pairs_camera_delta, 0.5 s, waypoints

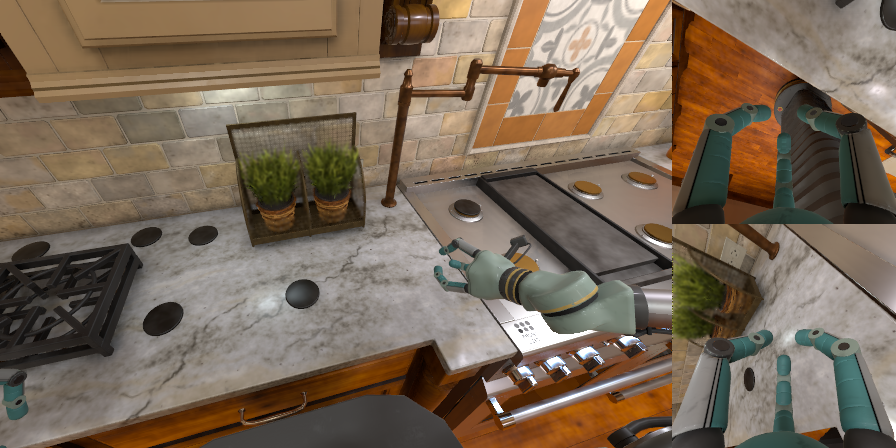R 244 84 618, -37 -11 92, 22 95 21, 30, tips 0 -23 147, 20 12 147, -20 11 147. L -437 268 355, 0 74 67, 27 -64 72, 35, tips 0 26 147, 22 -13 146, -22 -13 146. Base. Head -14 41. Camera 585, 0 -75 -66

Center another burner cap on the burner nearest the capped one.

R: position x=-4 y=+1 z=-5 rotation rx=+0.2 ry=+0.1 rz=-0.1 thumb thumb_x=+0 thumb_y=+1 thumb_z=+0 index index_x=+0 index_y=+0 index_z=+0 middle middle_x=-1 middle_y=+0 middle_z=+0 | L: position x=-3 y=+3 z=-3 rotation rx=+0.3 ry=+0.1 rz=-0.2 grip=+1 thumb thumb_x=+0 thumb_y=+1 thumb_z=-1 index index_x=+1 index_y=+0 index_z=+0 middle middle_x=+0 middle_y=+0 middle_z=+0 | base forward=-68 left=+71 turn_left=+5.5
